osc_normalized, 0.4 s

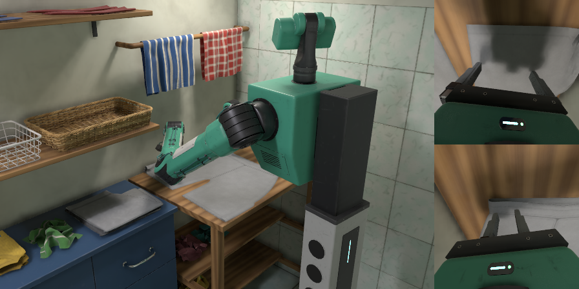R 742 -273 59, 5 0 -100, -98 -21 -5, 36. L 691 93 38, -1 -1 -100, 99 -11 -1, 110. Base. Camera -807 1035 894, 73 -57 -38, -62 -78 0

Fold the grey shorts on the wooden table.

[0.203, -0.018, -0.021, 0.014, 0.075, -0.242, 0.35, 0.286, 0.119, -0.009, -0.003, -0.005, 0.223, -1.00, 0.000, 0.000, 0.000]
